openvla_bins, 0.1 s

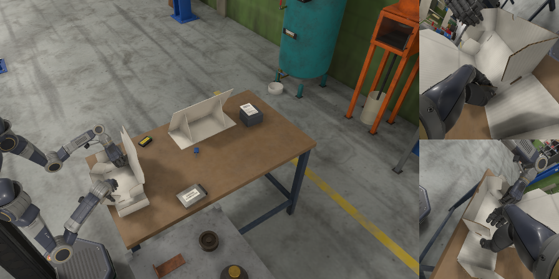R -498 286 1592, 21 63 74, -43 -62 65, 44, tips 15 18 124, 21 76 125, 4 76 125, -12 77 122, -27 79 109. L -532 149 1825, 20 64 74, -52 -57 64, 0, tips 15 -42 122, 19 -55 125, 4 -54 124, -12 -54 120, -27 -52 109. Base. Camera 2186, -4 -72 -69

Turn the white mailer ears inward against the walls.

127 129 130 128 128 128 65 128 134 128 128 122 128 128 122 128 128 122 128 128 122 128 128 128 128 128 128 128 0 128 128 128 128 128 128 128 128 128 128 128 128 128 128 128 128 128 128
